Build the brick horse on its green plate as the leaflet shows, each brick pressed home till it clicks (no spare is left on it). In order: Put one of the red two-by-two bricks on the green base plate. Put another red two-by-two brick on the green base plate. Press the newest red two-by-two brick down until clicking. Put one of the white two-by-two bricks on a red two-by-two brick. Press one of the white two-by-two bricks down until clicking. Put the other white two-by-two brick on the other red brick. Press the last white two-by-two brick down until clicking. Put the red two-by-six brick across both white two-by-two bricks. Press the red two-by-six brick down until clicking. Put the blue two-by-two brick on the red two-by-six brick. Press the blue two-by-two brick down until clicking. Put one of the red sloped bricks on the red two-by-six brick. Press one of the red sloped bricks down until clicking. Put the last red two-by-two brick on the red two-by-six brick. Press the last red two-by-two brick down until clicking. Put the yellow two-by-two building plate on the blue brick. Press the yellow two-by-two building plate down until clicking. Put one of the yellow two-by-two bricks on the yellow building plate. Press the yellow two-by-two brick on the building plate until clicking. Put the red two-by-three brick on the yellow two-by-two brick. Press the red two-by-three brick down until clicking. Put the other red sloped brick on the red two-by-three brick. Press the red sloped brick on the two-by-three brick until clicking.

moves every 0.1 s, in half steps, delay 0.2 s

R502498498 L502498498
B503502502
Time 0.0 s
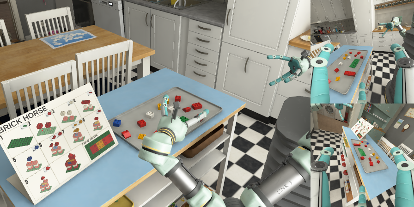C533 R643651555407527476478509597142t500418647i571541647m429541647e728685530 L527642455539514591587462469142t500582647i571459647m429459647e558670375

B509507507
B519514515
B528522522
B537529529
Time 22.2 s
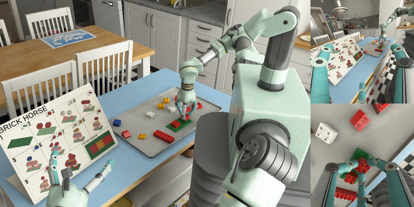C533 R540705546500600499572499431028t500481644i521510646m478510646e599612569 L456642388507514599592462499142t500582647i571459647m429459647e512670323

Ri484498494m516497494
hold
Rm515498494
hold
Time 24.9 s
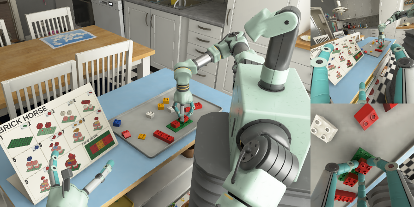C533 R539707547508599492576489436027t500481644i521509645m479510645e597620569 L457642388507514599592462499142t500582647i571459647m429459647e512670323

hold
Rm514496494
R504496499
R504500499m514497494
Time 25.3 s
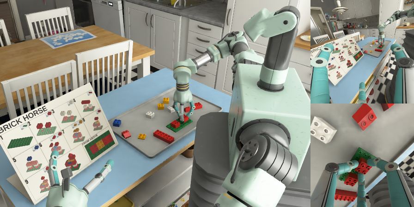C533 R539707547508599491574488434027t500481644i521510645m478509646e597620569 L456642388507514599592462499142t500582647i571459647m429459647e512670323

R502502500m514497495
R500504500
R500504500
hold
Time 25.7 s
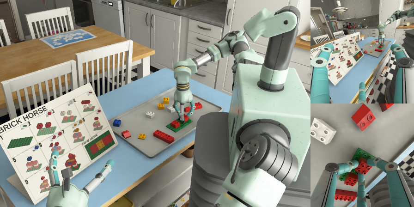C533 R539707547508599491574488434027t500481644i521510645m478510646e597619569 L457642388507514599592462499142t500582647i571459647m429459647e512670323

R502500498
R504500498m515497495
R506500497
R506500499i487498496
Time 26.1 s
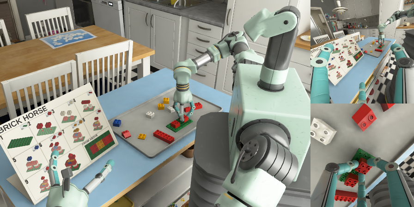C533 R539707547508599491574488434027t500481644i521510645m478510646e597620569 L456642388507514599592462499142t500582647i571459647m429459647e512670323

R504500501m515497494
R504504499
R502508500i486498495
R504510498
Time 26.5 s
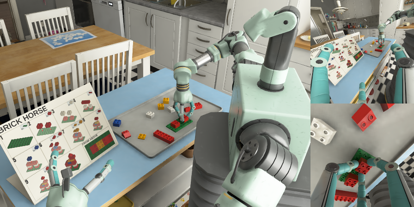C533 R539707547508599491574488434027t500482644i521510645m479510646e597619569 L456642388507514599592462499142t500582647i571459647m429459647e512670323

R504510498
Rm514497495
hold
R502508500
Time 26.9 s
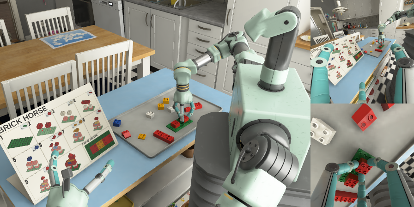C533 R539708547508599491574488434027t500482644i521510645m479511645e597620569 L457642388507514599592462499142t500582647i571459647m429459647e512670323

hold
hold
hold
R504502499511500509500t500501499i490498497m511497496
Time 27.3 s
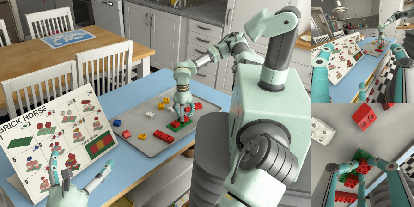C533 R539708547508599491574488434027t500482644i521510645m479511645e596621569 L456642388507514599592462499142t500582647i571459647m429459647e512670323

R506498497518500516500t500501500i496499499m504499499
R506492497518498516500t500499500i501500500m499500500
R506486497t500498500i502501500m499501500
R509474493505500505500t500497500i503502500m498502500
R516466486t500496500i503502500m497502500
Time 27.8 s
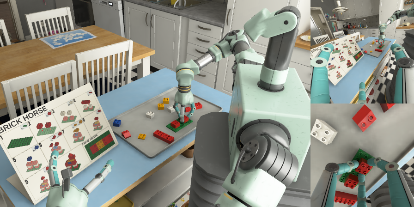C533 R539708547503600498574496433029t500481644i522510645m478511646e597617569 L456642388507514599592462499142t500582647i571459647m429459647e512670323

R527466476t500492501i504504500m496503500
R536476469t500492502i502503501
R536488469t500493502m498502501
R531500474i501501501
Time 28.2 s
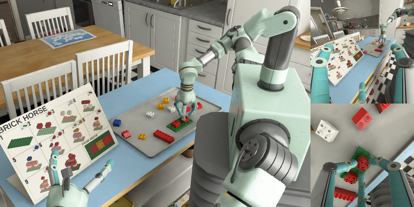C533 R541704546500600500575500433038t500476644i526513646m475513646e599612569 L456642388507514599592462499142t500582647i571459647m429459647e512670323

R520508483
R513516490t500499501i500501500m500501500
R506526497t500499501
R506538497
